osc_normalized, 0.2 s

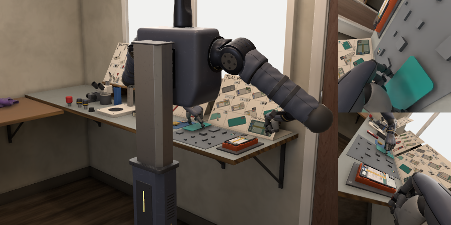R 436 -156 922, 13 30 -95, 39 86 33, 0, tips 21 44 80, 17 48 125, 6 43 74, -10 40 66, -22 39 60. L 562 333 838, 34 -2 -94, 3 100 -1, 50, tips 15 -2 125, 15 -89 125, 6 -45 63, -10 -42 57, -22 -41 51. Base. Camera -1154 -1012 1479, 72 65 -25, 67 -75 -1

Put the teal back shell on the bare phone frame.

[0.000, 0.000, 0.000, 0.000, 0.000, 0.000, 1.00, 0.000, 0.000, 0.000, 0.000, 0.000, 0.000, 0.000, 0.000, 0.000, 0.000, 0.000, 0.000, 0.000, 0.000, 0.000, -0.010, -0.024, 0.031, 0.000, 0.000, 0.000, 0.28, 0.000, 0.000, 0.000, 0.000, 0.000, 0.000, 0.000, 0.000, 0.000, -0.005, -0.009, -0.008, -0.002, -0.008, -0.003, 0.000, 0.000, 0.000]
